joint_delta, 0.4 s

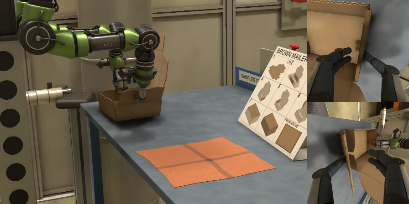R joints 2 -22 114 12 -92 -93, 314 -96 141, -1 79 -61, -1 61 79, 50, tips 0 -34 146, 12 33 147, -12 33 147. L joints -7 -17 104 -24 -91 -82, 349 194 71, 0 -27 -96, -1 96 -27, 30, tips 0 24 145, 12 -23 147, -12 -23 147. Torso joints 784. Base. Camera -243 -1759 536, 34 91 -25, 93 -36 -4

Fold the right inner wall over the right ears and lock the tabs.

R500500500500500500499t500501500i500500500m500500500 L481504547507448496494t500497500i500503500m500504500 B500500500
